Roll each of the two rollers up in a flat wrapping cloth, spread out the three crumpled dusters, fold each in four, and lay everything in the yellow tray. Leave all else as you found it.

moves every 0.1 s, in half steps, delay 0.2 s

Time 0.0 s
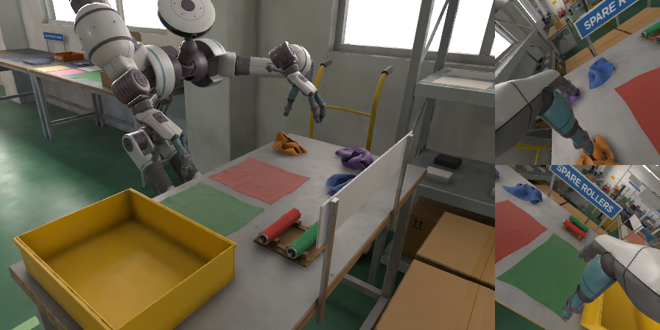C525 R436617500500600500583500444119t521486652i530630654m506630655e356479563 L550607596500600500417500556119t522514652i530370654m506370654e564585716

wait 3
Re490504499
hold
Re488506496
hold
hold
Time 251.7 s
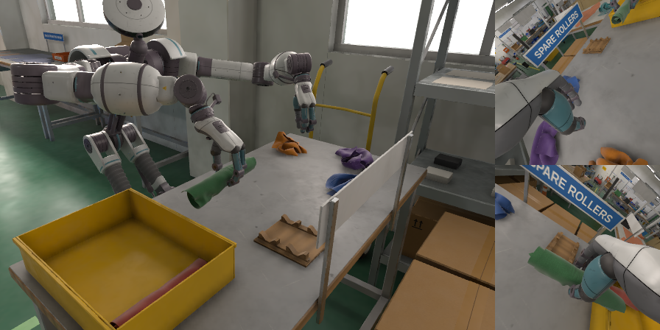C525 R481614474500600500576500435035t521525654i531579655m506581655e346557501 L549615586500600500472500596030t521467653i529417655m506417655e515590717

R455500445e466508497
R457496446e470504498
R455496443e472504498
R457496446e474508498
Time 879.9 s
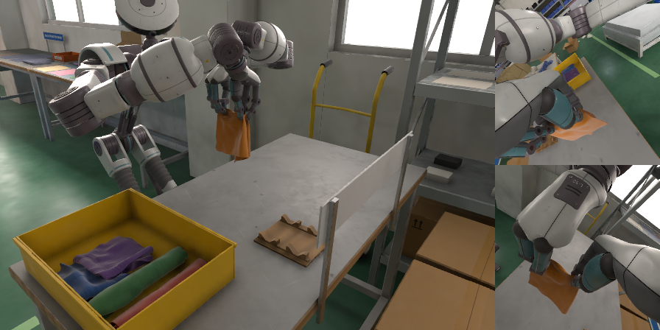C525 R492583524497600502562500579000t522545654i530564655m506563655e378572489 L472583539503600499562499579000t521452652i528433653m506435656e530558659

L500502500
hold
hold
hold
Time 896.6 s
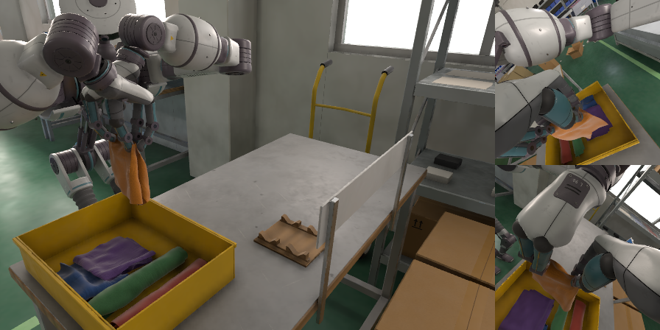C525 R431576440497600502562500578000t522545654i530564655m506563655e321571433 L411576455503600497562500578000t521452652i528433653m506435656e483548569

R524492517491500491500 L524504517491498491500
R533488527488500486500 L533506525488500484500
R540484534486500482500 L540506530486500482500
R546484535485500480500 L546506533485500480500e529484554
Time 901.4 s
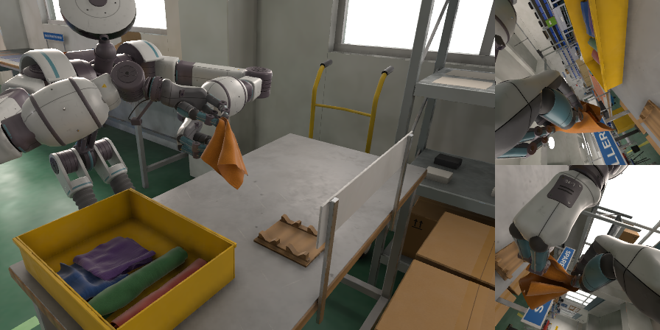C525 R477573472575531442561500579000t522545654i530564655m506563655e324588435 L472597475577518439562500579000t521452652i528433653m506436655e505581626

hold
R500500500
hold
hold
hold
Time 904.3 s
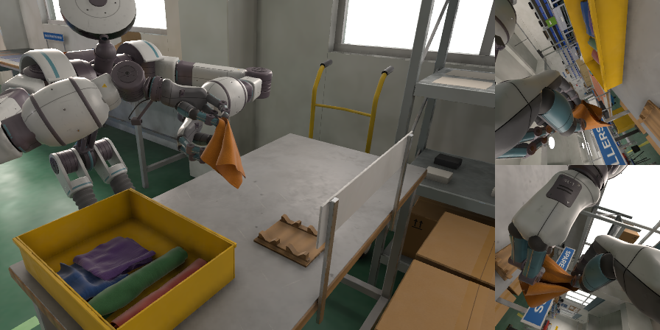C525 R477573472575531442561500579000t522545654i530564655m506563655e325588435 L472597475577518439562500579036t521471653i530414654m506414654e505581626

hold
hold
hold
hold
hold
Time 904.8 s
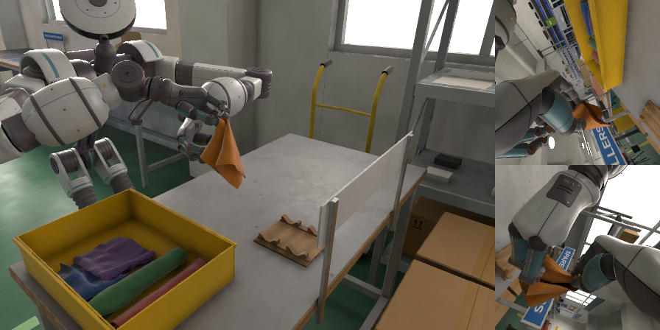C525 R477573472575531442561500579000t522545654i530564655m506563655e325588435 L472597475577518439562500579036t521471653i530414654m506414654e505581626

L500502500495500495500
L500504500491500491500
L500506500488500484500
L500504500485500480500
L500508500481500477500
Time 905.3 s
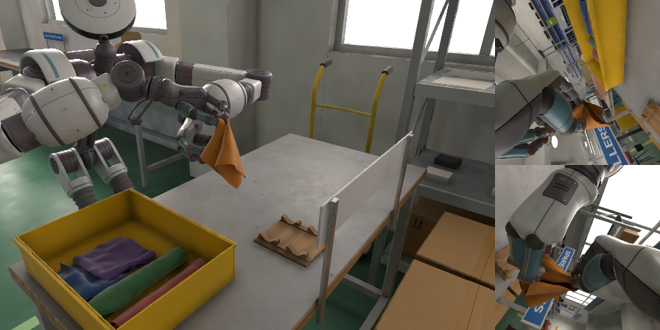C525 R477573472575531442561500579000t522545654i530564655m506563655e324588435 L472597475578515439562500579036t521471653i530414654m506414654e504584626

L500508500479500477500e489554507
L500508500481500477500
L498506500485500480500
L500506500490500484500
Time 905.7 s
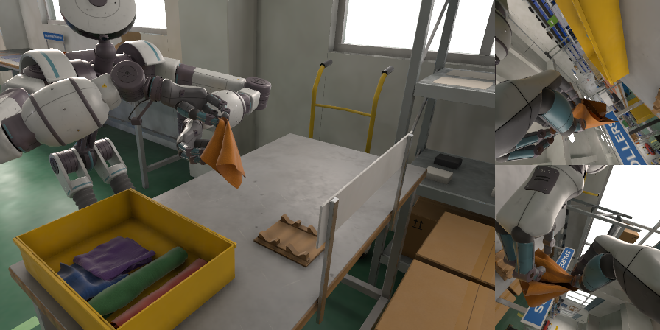C525 R477573472575531442561500579000t522545654i530564655m506563655e324588435 L473597475579494438562500579036t521471653i530414654m506414654e503594627

L500504500491500491500
L502502500495500495500
L500502500
hold
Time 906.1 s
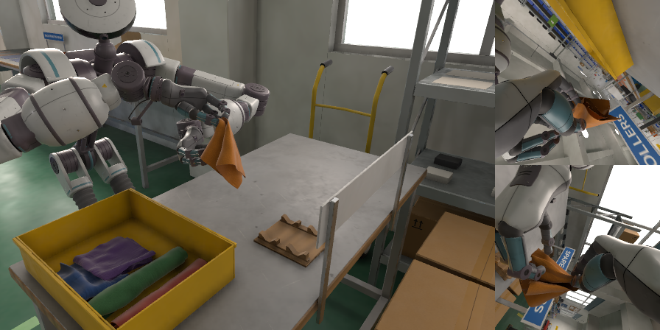C525 R477573472575531442561500579000t522545654i530564655m506563655e324588435 L472598475577481439562500579036t521471653i530414654m506414654e501601628

hold
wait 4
L502500498
L506502499
L508502499
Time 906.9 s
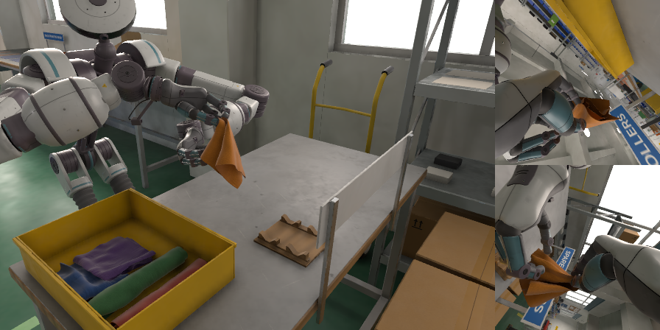C525 R477573472575531442561500579000t522545654i530564655m506563655e324588435 L472598475577479440562500579036t521471653i530414654m506414654e501602628

L508502499
hold
hold
hold
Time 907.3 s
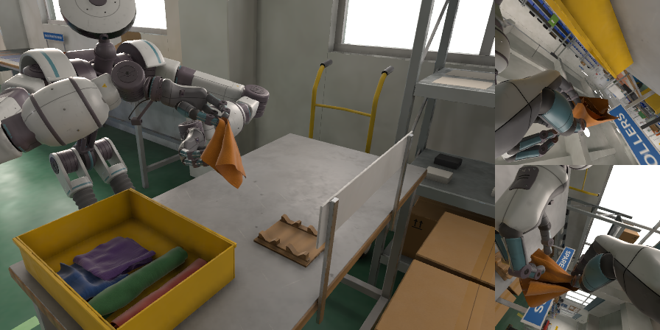C525 R477573472575531442561500579000t522545654i530564655m506563655e324588435 L474598475577479440562500579036t521471653i530414654m506414654e501602629

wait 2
Lt500496500i500502500m500503500
Lt500494500i500504500m500505500
Lt500494500m500505500
Lt500495500i500504500m500505500
Lt500496500i500504500m500505500
Lt500496500i500504500m500505500
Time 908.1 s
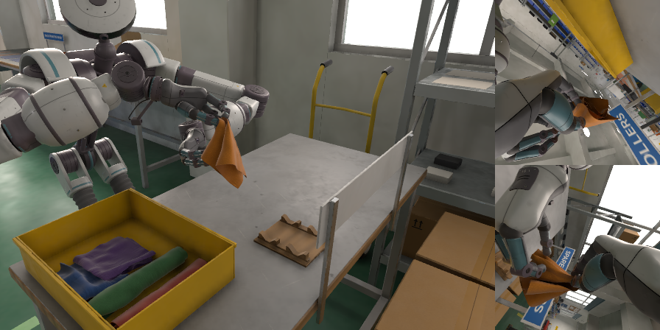C525 R477573472575531442561500579000t522545654i530564655m506563655e324588435 L474598475577479440562500579027t522465653i530417654m506418654e501602629

Lt500496500i500504500m500505500
Lt500495500i500504500m500505500
Lt500495500i500504500m500505500
Lt500495500i500504500m500505500
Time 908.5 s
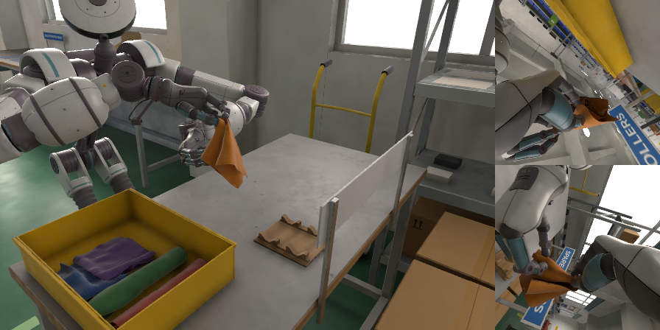C525 R477573472575531442561500579000t522545654i530564655m506563655e324588435 L474598475577479440562500579017t522460653i530422654m506424654e501602629

Lt499495500i500504500m500505500
Lt499495500i500504500m500505500
Lt500495500i500505500m500505500
Lt500495500i500505500m500505500
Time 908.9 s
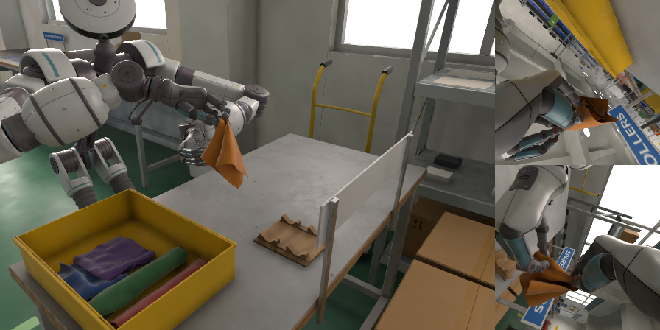C525 R477573472575531442561500579000t522545654i530564655m506563655e324588435 L474598475577479440562500579005t522454654i529427654m506431655e501602629

Lt500494500i500505500m500506500
Lt500495499i500506500
Lt500496498i500508499
Lt500494498i500507499m500504498
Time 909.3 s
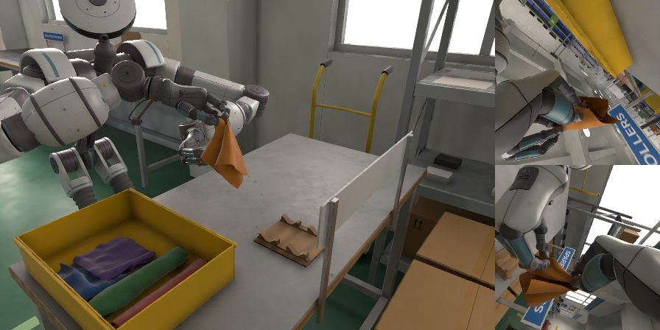C525 R477573472575531442561500579000t522545654i530564655m506563655e324588435 L474598475577479440562500579000t521452654i530430655m506434656e501602629

Lt502483495i500509496m500507496
Lt503472490i499515493m501510495
Lt504463485i499521490m502513493
hold
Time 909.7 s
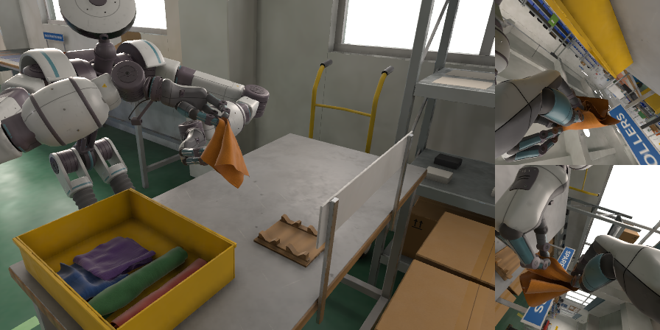C525 R477573472575531442561500579000t522545654i530564655m506563655e324588435 L474598475577479440562500579000t521454655i530433656m505437656e501602629

hold
Li494518492
hold
hold
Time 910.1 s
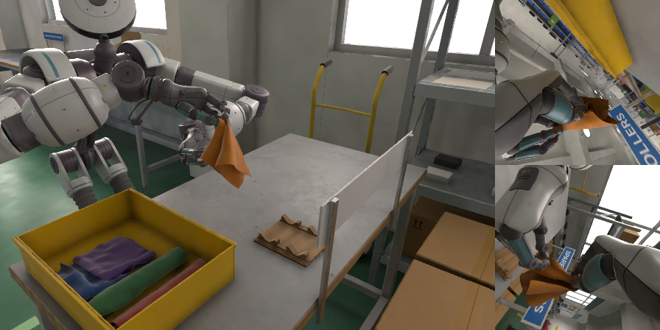C525 R477573472575531442561500579000t522545654i530564655m506563655e324588435 L474598475577479440562500579000t521451654i535436655m507436657e501602629

Li501520491
hold
hold
hold
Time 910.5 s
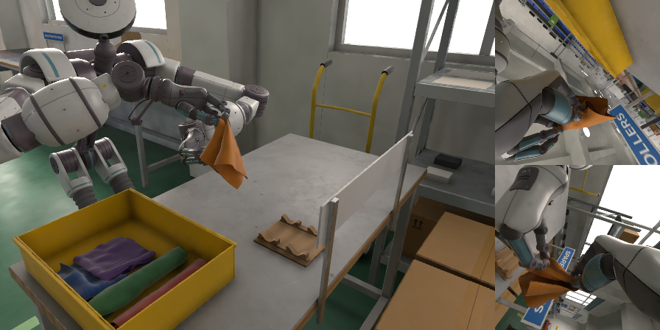C525 R477573472575531442561500579000t522545654i530564655m506563655e324588435 L474598475577479440562500579000t518451654i526434655m507435657e501602629

hold
hold
hold
hold
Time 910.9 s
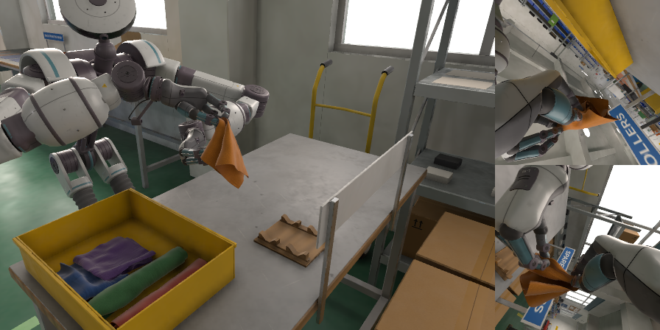C525 R477573472575531442561500579000t522545654i530564655m506563655e324588435 L474598475577479440562500579000t518451654i526434655m507435657e501602629

hold
hold
hold
hold
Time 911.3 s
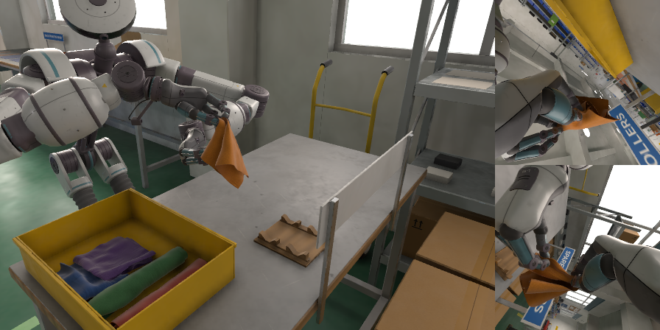C525 R477573472575531442561500579000t522545654i530564655m506563655e324588435 L474598475577479440562500579000t518451654i526434655m507435657e501602629

hold
hold
hold
hold
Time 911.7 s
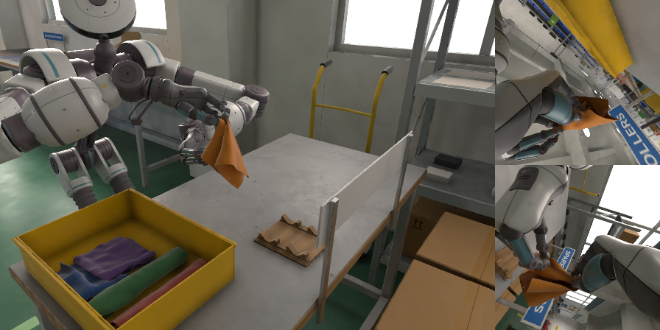C525 R477573472575531442561500579000t522545654i530564655m506563655e324588435 L474598475577479440562500579000t518451654i526434655m507435657e501602629

hold
hold
L495498503504500503500
L489494509505500507500
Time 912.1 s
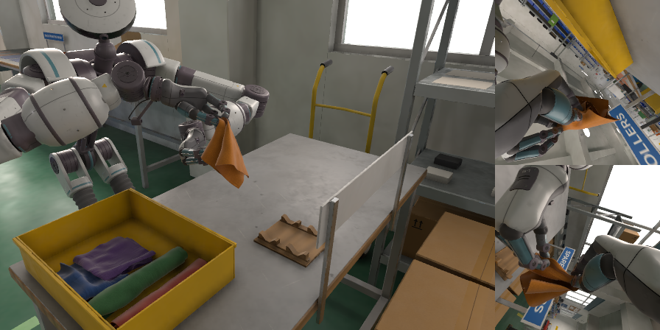C525 R477573472575531442561500579000t522545654i530564655m506563655e324588435 L474598475577479440562500579000t518451654i526434655m507435657e501602629

L480488515509500509500
L475484519511500512500e508464497
L475482519510500514500e508462497
L477486517508500513500e506468497
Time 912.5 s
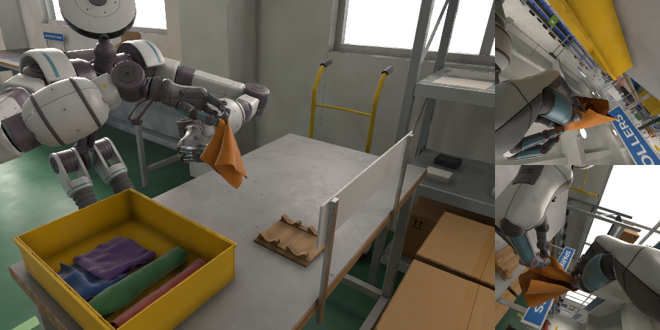C525 R477573472575531442561500579000t522545654i530564655m506563655e324588435 L472597476578484439562500579000t518451654i526434655m507435657e502599629

L484490514507500509500e505478497
L489494509505500505500e502486498
hold
L498498502
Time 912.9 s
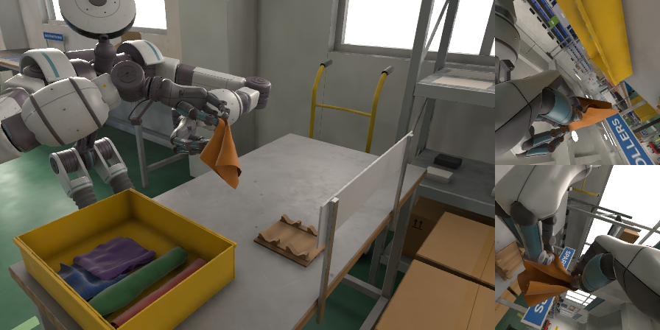C525 R477573472575531442561500579000t522545654i530564655m506563655e324588435 L468595479578494438562500578000t518451654i526434655m507435657e503592628

hold
L500500502500498502500
hold
L498500500500500500500
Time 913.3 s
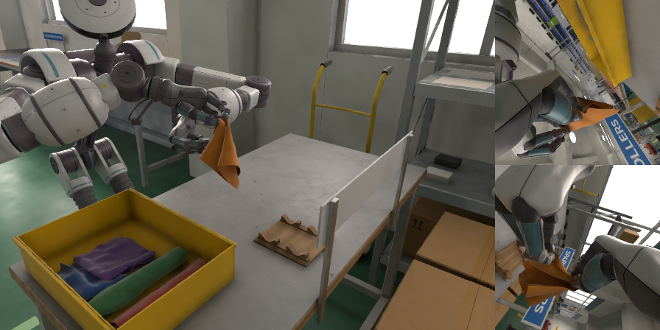C525 R477573472575531442561500579000t522545654i530564655m506563655e324588435 L467595480578496438562500578000t518451654i526434655m507435657e503592628

hold
hold
hold
hold
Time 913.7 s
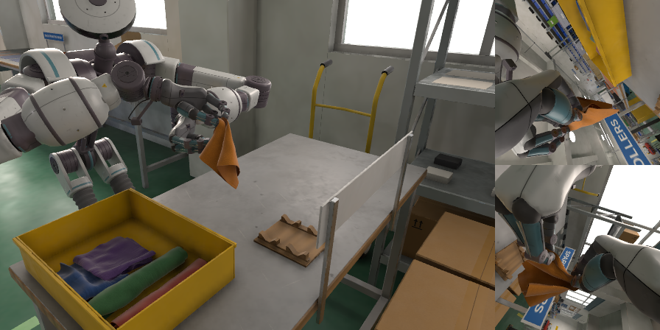C525 R477573472575531442561500579000t522545654i530564655m506563655e324588435 L467594480579496438562500579000t518451654i526434655m507435657e503592628

L500500502
R504496501501502504500 L501494506503500505500
R506492501505502509500 L501484508509500511500
R511486506510500514500 L502474514512500516500
R513484506514500516500 L503470519515500520500
R515480506516500518500 L503464521519500523500
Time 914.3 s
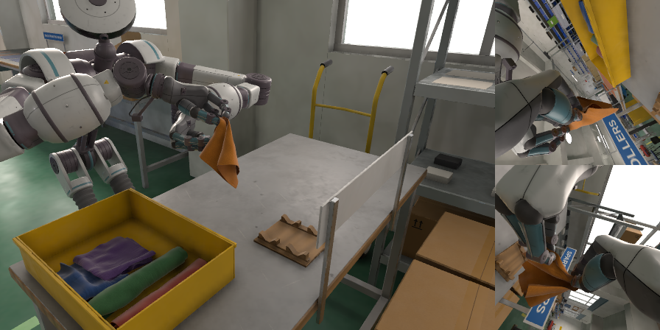C525 R477572472573536442562500578000t522545654i530564655m506563655e326586435 L467593481579503438562500579000t518451654i526434655m507435657e504589629

R515480506517500521500 L503460521521500525500e508414515
R515480506519500523500 L505458521522500527500
R517480508519500523500 L507458521522500527500
R519478509517500521500 L509454523522500527500
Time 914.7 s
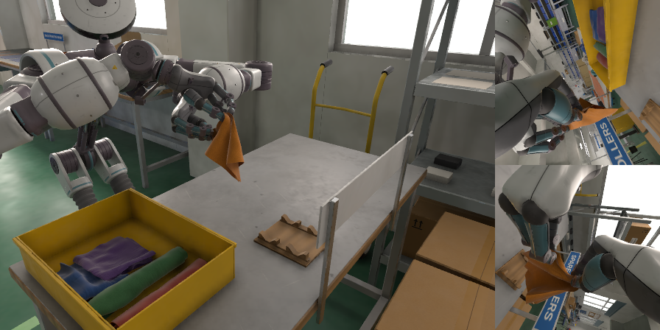C525 R480569474567552447562500579000t522545654i530564655m506563655e334580435 L467586485576523440562500579000t518451654i526434655m507435657e505575632

R519482511517500523500 L509458523522500527500
R519484511517500523500e547466509 L509456523521500527500
R519482511517502521500 L509456523521498527500
R519482511517502521500 L509458523522498527500
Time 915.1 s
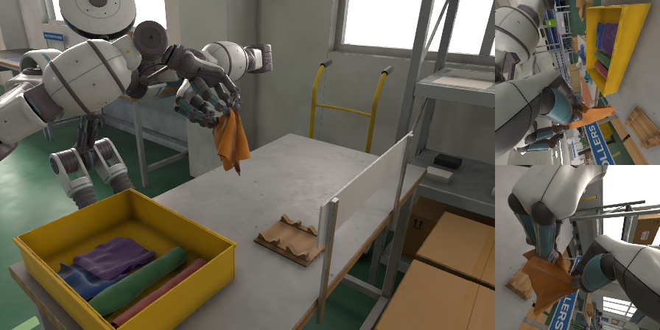C525 R483566476557569455561500579000t522545654i530564655m506563655e344574436 L469578490570546445562500578000t518451654i526434655m507435657e505559637

R517484510517500523500 L511460524522500527500
R519482511517500523500 L513458524522500527500e492454517
R518484513517500521500 L513460526522500527500e492460513
R518484515517500521500 L511460526521500525500e493468509
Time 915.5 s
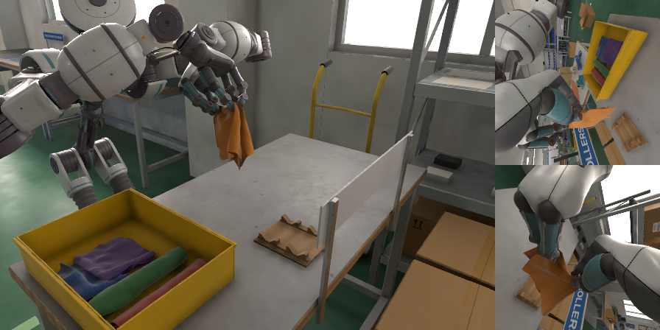C525 R486563479545582465562500579000t522545654i530564655m506563655e354568438 L470570495559566454562500579000t518451654i526434655m507435657e503547641

R518488515517500523500 L511466526521500525500
R520488517517502523500 L511462524521500527500
R520486519517502521500 L513462524522500527500
R519488521517500521500 L515464524523498525500
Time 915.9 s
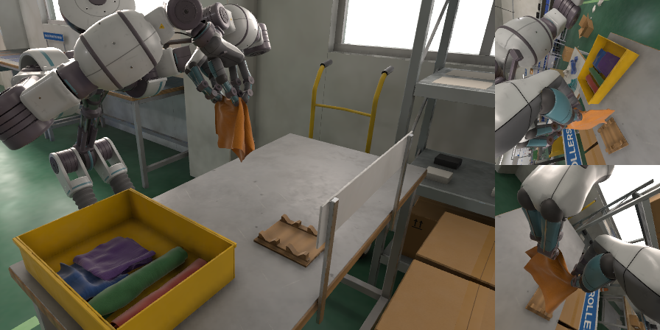C525 R489560483531592476561500579000t522545654i530564655m506563655e365563442 L472563501545582464562500578000t518451654i526434655m508434657e502541643

R519488521515500520500 L515466522521498525500
R519492521514500518500 L514470518519500523500e496488487
R521496521512500516500e537484521 L512478514517500521500
R520500519e524488515 L509484509512500514500
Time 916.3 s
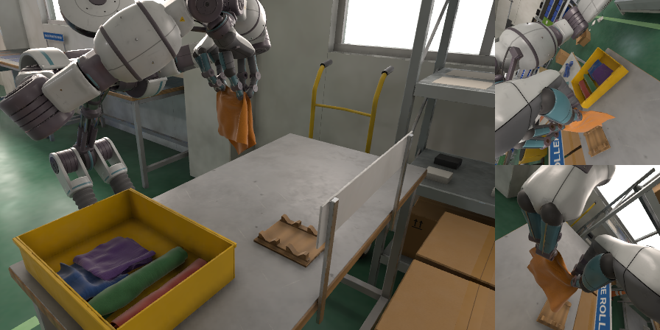C525 R492558488518597486561500579000t522545654i530564655m506563655e375559447 L474557506530592476562500579000t518451654i526434655m508434657e502539641

R516500514502502502500e517494510 L507488505507500509500
Re507502505 L502494502
L500502502502498500500e501502496
Re498498500 Le501504496
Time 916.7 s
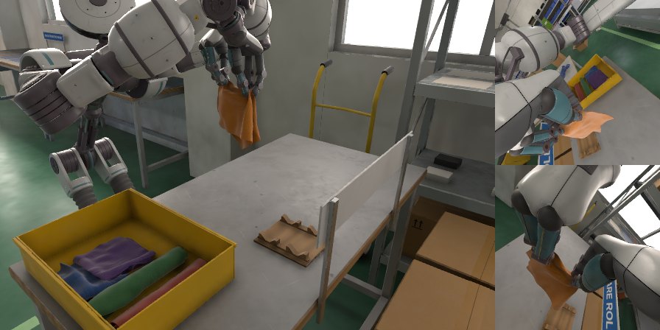C525 R496557493511599492562500579000t522545654i530564655m506563655e381557451 L476553508519597484562501578000t518451654i526434655m508434657e501537639

hold
L502494498500500500500
hold
hold
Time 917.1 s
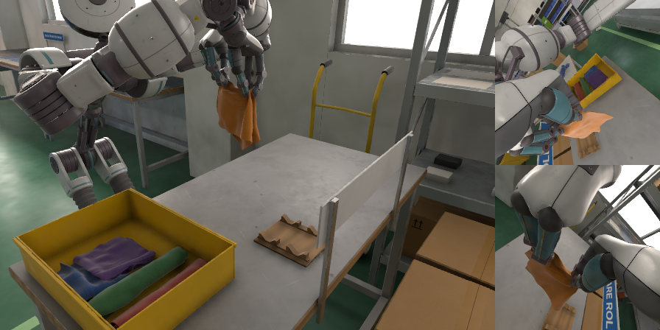C525 R496557493511599491562500578000t522545654i530564655m506563655e381557451 L476553508519597485562500579000t518451654i526434655m508434657e501538639

hold
hold
hold
Rt503527489i499482492m500494495
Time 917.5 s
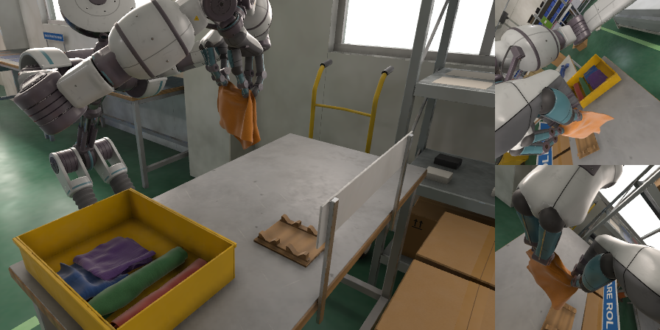C525 R495557493511599492562500578000t522545654i530564655m506563655e381557451 L476553508519597485562500579000t518451654i526434655m508434657e501538639

Rt501510495i500500498m500506498
Rt500491499i501516500m500513500
Rt500485500i501519501m500518501
Rt500482501i501519500m500518501
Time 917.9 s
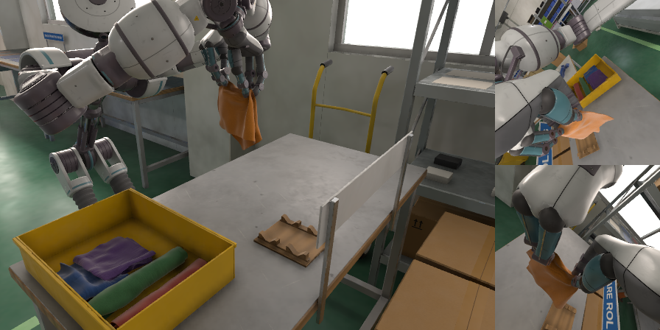C525 R496557493511599491562500578000t521547653i529567655m506567653e381557451 L476553508519597485562500579000t518451654i526434655m508434657e501538639

Rt500491500i500509499m500510500 L500500500
Ri500502499
hold
hold
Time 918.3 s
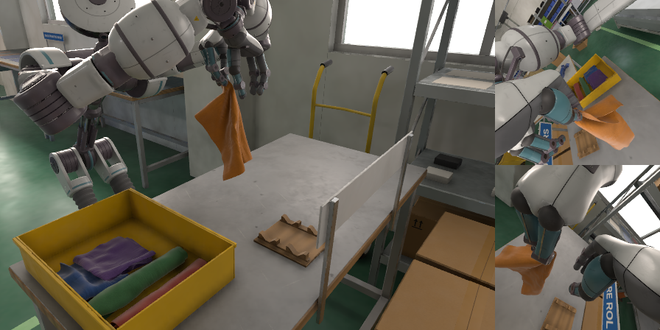C525 R496558493511599491562500578035t521530653i530586655m506586654e381557451 L476553509519597485562500579000t518451654i526434655m508434657e501538639

hold
hold
Rt500501500
hold
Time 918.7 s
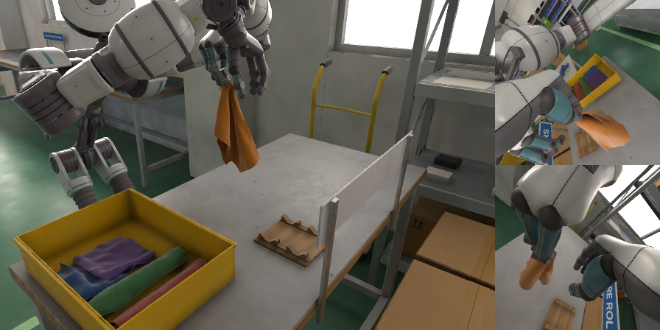C525 R496558493511599491562500578035t522530653i530585655m506586654e381557451 L476553509519597485562500579000t518451654i526434655m508434657e501538639

hold
hold
hold
hold
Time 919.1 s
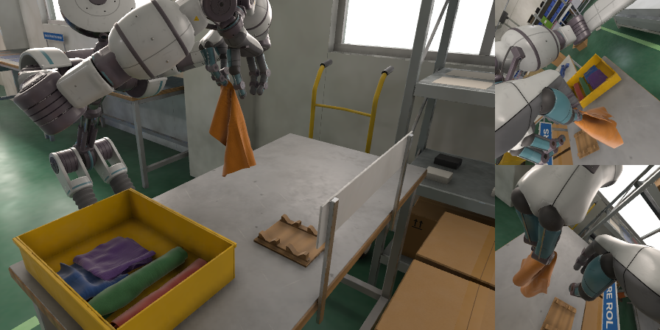C525 R496558493511599491562500578034t522531653i530585655m506586654e381557451 L476553509519597485562500579000t518451654i526434655m508434657e501538639

hold
hold
hold
R497492490504504503500 L501500504502496502500
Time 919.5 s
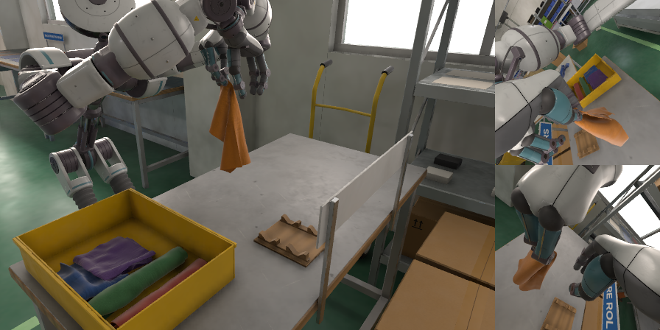C525 R496558493511599491562500578034t522531653i530585655m506586654e381557451 L476553509519597485562500579000t518451654i526434655m508434657e501538639

R493484477505510507500 L505500511503490505500
R489472462509516509500 L510498516503484505500
R486468456513522512500 L512498518503480506500
R480474453514526512500 L512500518505478509500
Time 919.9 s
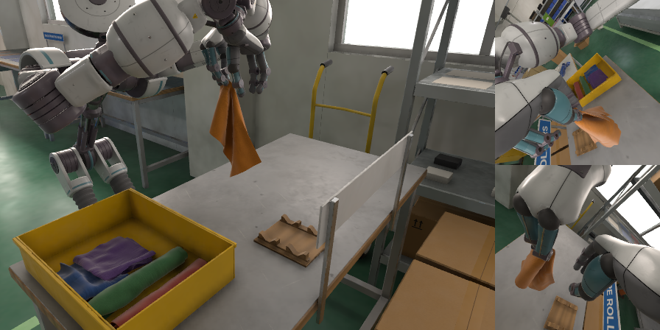C525 R495556490508599493566500576034t522531653i530585655m506586654e381556451 L477553510518598487558500581000t518451654i526434655m508434657e501538640

R476486456514528512500 L510500516505476507500
R473502464517528510500 L511500512503474506500e493486523
R470514472517528508500e455514476 L509498509501472504500
R467522473517528506500e447516473 L509500507501472504500
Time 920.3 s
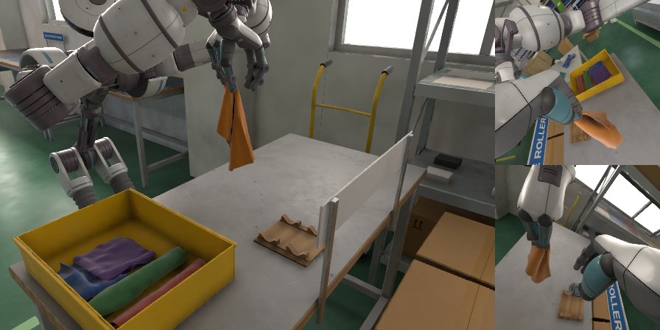C525 R491551482499600502577499564034t522531653i530585655m506586654e378554449 L479553514515599492546500589000t518451654i526434655m508434657e501537644

R465516475517530506500 L509494507499474504500e496490516
R465526475517530508500 L509502507501474504500e498498514
R467526475517528508500 L511504508501474504500e496496512
R469518476517528506500 L511496506501474504500e494486513
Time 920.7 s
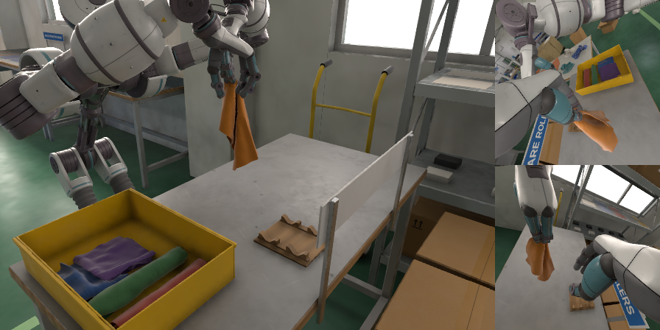C525 R483555476495598517590497544034t522531653i530585655m506586654e368557444 L481553516512599496525501597000t518451654i526434655m508434657e499533648

R465524475517530508500 L511502510501472504500e494490513
R465522477517530506500 L509496507501472504500e494488511
R467524479518528504500 L509500507501474504500e494488511
R467526487520528503500 L509502507499474504500
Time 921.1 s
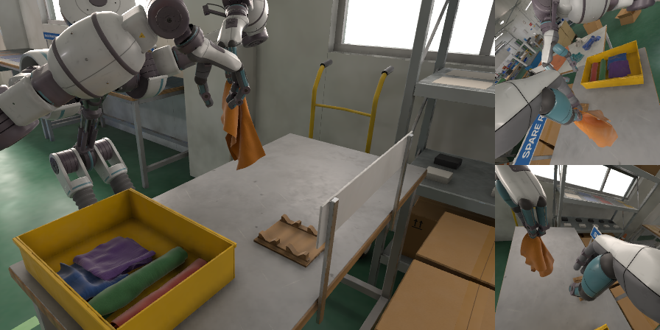C525 R476560471494595530597498523034t522531653i530585655m506586654e357563439 L483553517509600499505501600000t518451654i526434655m508434657e498532651

R471530494520528501500 L507500505500472502500
R471532502521526497500e431530487 L507500505500472502500
R473532504521526495500 L507500505500474502500
R473532506521528495500 L507502507500474502500
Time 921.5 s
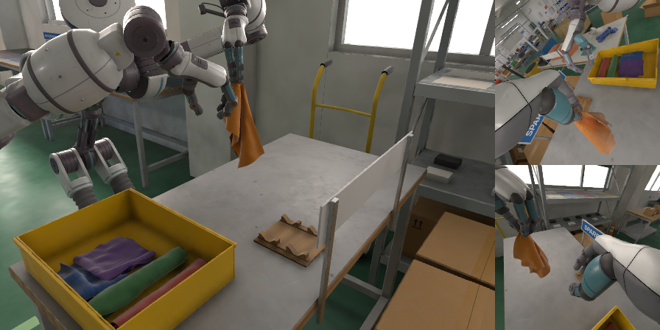C525 R470565469501590543600498503034t522531653i530585655m506586654e344569436 L485553519506600500486500599000t518451654i526434655m508435657e497530653

R473534508521528495500 L507500507500472502500
R473534506521528495500 L507502505500472502500e495484505
R473536506521526495500 L507502505498472502500e494482503
R473534506521526495500 L505502505500474502500e494484503
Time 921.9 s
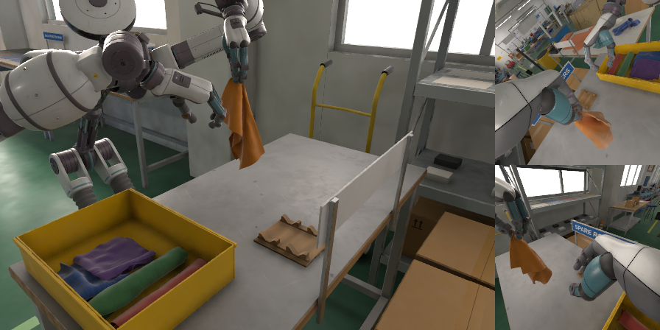C525 R465572471513583555598496483034t522531653i530585655m506586654e329575434 L486554520503600501467500594000t518451654i526434655m508435657e496528654

R473538508521528495500 L505504507500474502500
R475534509521528495500 L507500505500474502500e501500492
R474532511521526495500 L507500505500472502500e508512489
R477530509519524495500 L507502505500476500500e506508489
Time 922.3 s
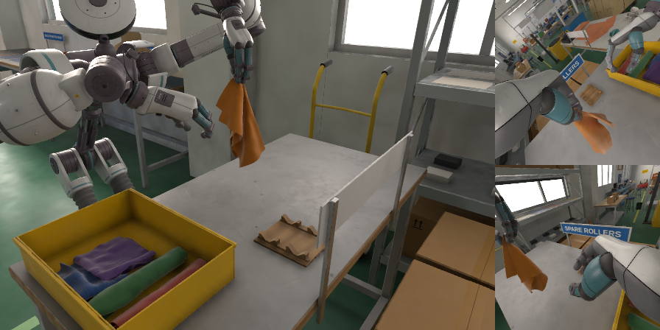C525 R460579473528573562593496463034t522531653i530585655m506586654e314580434 L487554521501600500449501586000t518451654i526434655m508435657e495525655

R479528507517520496500 L506502503500480500500
R485520506510514497500 L504500503500486500500
R489512505506510497500 L502502502500490500500
R496506501
